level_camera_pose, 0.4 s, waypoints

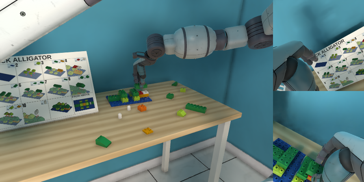R 22 369 1043, -2 100 3, -36 -4 93, 26, tips 21 36 153, 29 81 154, 6 82 154. L -412 65 672, 0 100 0, 53 0 -85, 119, tips 21 14 152, 30 -130 154, 6 -130 154. Base. Camera 1199, 0 37 93, 100 -1 0
R506592511498600503464496593026t500500500i500500500m500500500 L397516418500600500553500415119t500500500i500500500m500500500 B500500500

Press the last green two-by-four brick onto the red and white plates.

R508596516499600504465496594011t503527491i500481494m500491497
